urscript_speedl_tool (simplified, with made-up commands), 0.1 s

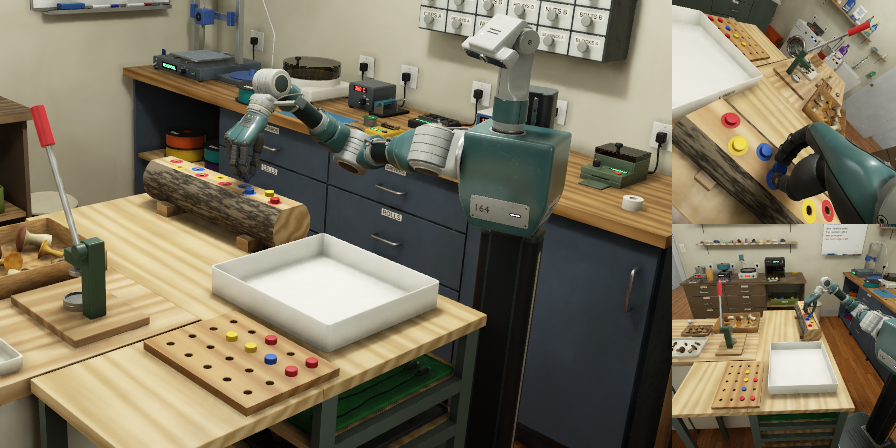R -169 643 2080, 1 100 1, -55 1 -84, 14, tips 15 32 125, 24 60 125, 7 62 125, -10 42 58, -22 41 52. Base. Camera 800, 2 34 94, 100 -6 0

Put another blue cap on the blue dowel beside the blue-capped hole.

speedl(in_tool([-0.011, -0.011, 0.005, -0.04, 0.05, -0.01]), a=5)
rq_move(254)
set_thumb([0.000, 0.000, 0.000])
set_index([0.000, 0.000, 0.000])
set_middle([0.000, 0.000, 0.000])
set_ring([0.000, 0.000, 0.000])
set_little([0.000, 0.000, 0.000])
set_base([0.000, 0.000, 0.00])
